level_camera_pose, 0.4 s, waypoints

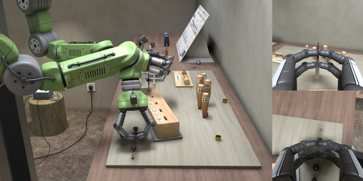R -19 498 829, 5 91 -40, -99 0 -11, 0, tips 18 -9 130, 18 4 130, -18 15 131, -18 -14 130. L 115 363 1129, 95 27 18, 17 5 -98, 0, tips 18 9 130, 18 -6 129, -18 -11 131, -18 11 131. Base. Camera 535, -1 38 93, 100 3 0
R495624457505591460401500489000t500500500i500500500m500500500r500500500 L529591532595527518517505402000t500500500i500500500m500500500r500500500 B500500500

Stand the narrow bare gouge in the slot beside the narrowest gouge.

Rt500502500i500497499m500496498r500503499 L515591520598499518518501402000t500496497i500506496m500510494r500490494 B499499500
